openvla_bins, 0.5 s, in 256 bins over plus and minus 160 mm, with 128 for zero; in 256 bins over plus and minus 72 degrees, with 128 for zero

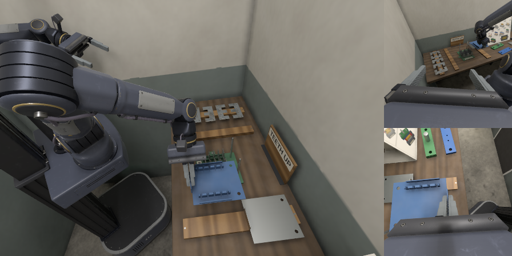R -5 167 551, 11 97 20, -99 12 -1, 3. L -388 -296 724, 91 39 10, -27 78 -56, 110. Base. Camera 1508, -8 -71 -70

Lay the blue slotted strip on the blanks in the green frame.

143 70 174 128 128 128 0 128 128 128 128 128 128 255 128 128 128
